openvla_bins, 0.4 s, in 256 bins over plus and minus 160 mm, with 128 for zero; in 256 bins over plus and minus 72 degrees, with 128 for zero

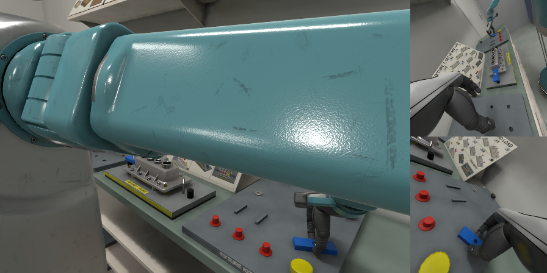R 223 215 482, -5 97 26, 17 -25 95, 11, tips 15 28 124, 16 63 125, 7 44 69. L -414 -96 890, -4 97 25, -99 -7 11, 65, tips 15 -7 125, 21 -87 125, 4 -87 125. Base. Camera 355, 4 -97 -25

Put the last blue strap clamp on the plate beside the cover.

128 120 129 128 129 128 0 128 128 128 128 128 128 128 128 125 128 128 128 128 128 128 172 128 128 128 128 128 128 128 128 128 128 128 128
